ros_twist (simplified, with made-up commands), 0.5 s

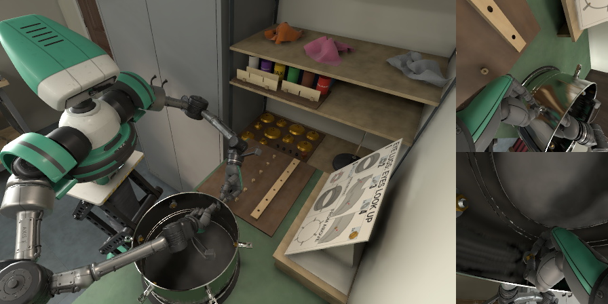R 467 -31 114, 24 97 -1, -23 5 -97, 2, tips 18 33 106, 18 57 108, 6 44 69, -10 40 61, -21 40 55. L 481 10 115, -25 -97 0, -45 12 89, 0, tips 16 -38 124, 16 -53 125, 6 -45 63, -10 -43 56, -22 -42 51. Base. Camera 671 -489 833, -24 69 -68, 94 33 0

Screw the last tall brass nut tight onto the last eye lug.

right_twist: {linear: {x: 0.000, y: 0.001, z: 0.005}, angular: {x: 0.24, y: 0.97, z: 0.00}}
right_gripper: {position: 0.000}
right_thumb: {thumb_x: 0.000, thumb_y: 0.003, thumb_z: 0.000}
right_index: {index_x: 0.002, index_y: -0.005, index_z: -0.002}
right_middle: {middle_x: 0.000, middle_y: 0.000, middle_z: -0.009}
right_ring: {ring_x: 0.000, ring_y: 0.002, ring_z: -0.006}
right_little: {little_x: -0.001, little_y: 0.002, little_z: -0.007}
left_twist: {linear: {x: 0.004, y: -0.002, z: 0.005}, angular: {x: -0.36, y: -1.40, z: 0.01}}
left_gripper: {position: 0.000}
left_thumb: {thumb_x: 0.000, thumb_y: 0.000, thumb_z: 0.000}
left_index: {index_x: 0.000, index_y: 0.000, index_z: 0.000}
left_middle: {middle_x: 0.000, middle_y: 0.000, middle_z: 0.000}
left_ring: {ring_x: 0.000, ring_y: 0.000, ring_z: 0.000}
left_little: {little_x: 0.000, little_y: 0.000, little_z: 0.000}
cmd_vel: {linear: {x: 0.000, y: 0.000}, angular: {z: 0.000}}
